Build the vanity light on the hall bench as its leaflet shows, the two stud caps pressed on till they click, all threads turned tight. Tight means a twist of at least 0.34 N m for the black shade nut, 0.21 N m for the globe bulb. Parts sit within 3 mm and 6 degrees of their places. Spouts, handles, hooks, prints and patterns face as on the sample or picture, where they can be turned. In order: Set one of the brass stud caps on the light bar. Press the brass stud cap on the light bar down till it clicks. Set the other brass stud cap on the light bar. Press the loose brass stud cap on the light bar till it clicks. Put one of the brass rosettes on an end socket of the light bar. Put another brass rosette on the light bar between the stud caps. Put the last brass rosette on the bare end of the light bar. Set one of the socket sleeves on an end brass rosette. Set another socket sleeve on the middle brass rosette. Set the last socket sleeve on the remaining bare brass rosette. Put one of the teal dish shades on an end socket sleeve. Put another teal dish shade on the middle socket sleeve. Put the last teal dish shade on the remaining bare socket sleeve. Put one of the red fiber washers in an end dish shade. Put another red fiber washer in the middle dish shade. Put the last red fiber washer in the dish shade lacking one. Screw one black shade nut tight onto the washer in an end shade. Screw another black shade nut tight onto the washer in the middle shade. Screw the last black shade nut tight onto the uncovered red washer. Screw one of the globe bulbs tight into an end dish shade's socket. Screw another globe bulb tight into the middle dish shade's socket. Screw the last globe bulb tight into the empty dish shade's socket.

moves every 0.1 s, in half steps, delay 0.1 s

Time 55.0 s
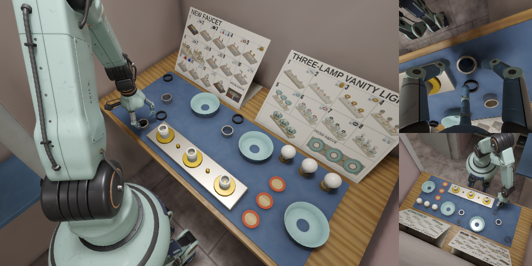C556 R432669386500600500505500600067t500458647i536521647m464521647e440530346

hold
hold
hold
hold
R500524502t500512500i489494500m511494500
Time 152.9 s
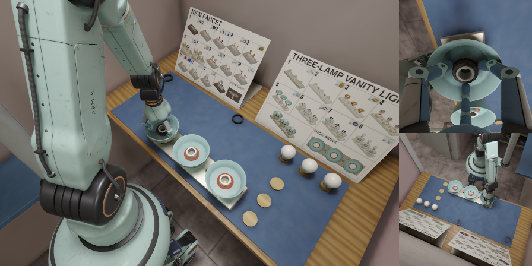C556 R458662369500600500594500535056t500464646i531518646m469518647e454521331

R500500500500390502500
R500500500500388502500
R500500500500390502500
R500500500502390500500
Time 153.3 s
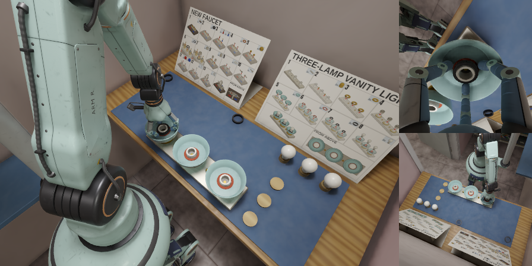C556 R458662369500600500539501592056t500464646i531518646m469518647e454521332

R500500500502388500500
R500500500500390500500
R500500500500388500500
R500500500500390502500
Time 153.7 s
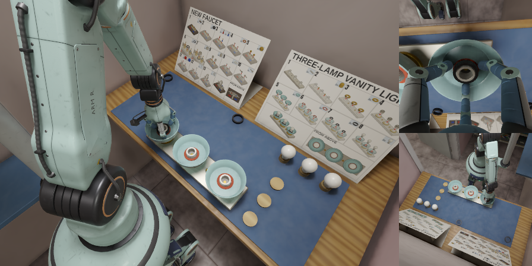C556 R458662369500600500458500591056t500464646i531518646m469518647e454521331

R500500500500392502500
R500500500500390500500
R500500500500388500500
R500500500500398500500
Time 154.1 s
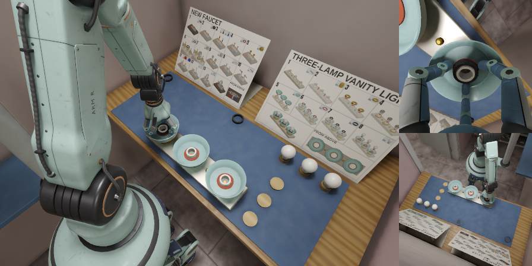C556 R458662369500600500405500531056t500464646i531518646m469518647e454521331

R500500500500436500500
R500500500500476500500
hold
hold
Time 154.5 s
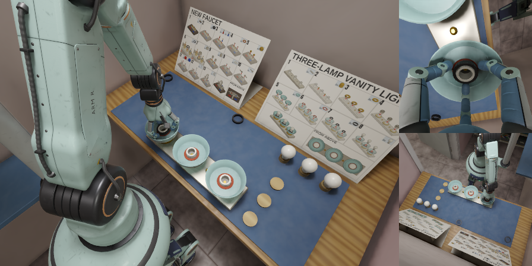C556 R458662369500600500400500502056t500464646i531518646m469518647e454521331

R500500500500504500500t500504500i496498500m505497499
R500500500500506500500m505497499
R500500500500510500500t500504500m504497500
R500500500500522500500t500504500i496498500m503498500
